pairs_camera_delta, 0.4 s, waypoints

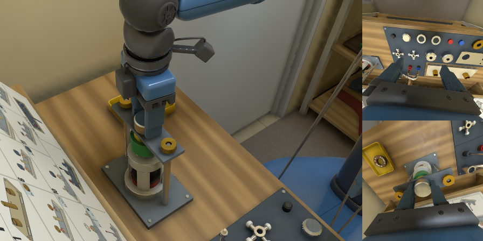R -58 -1 686, -7 68 73, 47 67 -57, 40. L 302 140 604, -29 75 59, 54 64 -55, 94. Base. Camera 703, 6 -68 -73

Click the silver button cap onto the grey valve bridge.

R: position x=+0 y=-1 z=+0 rotation rx=+0.0 ry=+0.1 rz=-0.1 grip=+18 | L: position x=+1 y=+0 z=+0 | base forward=+0 left=+0 turn_left=+0.0
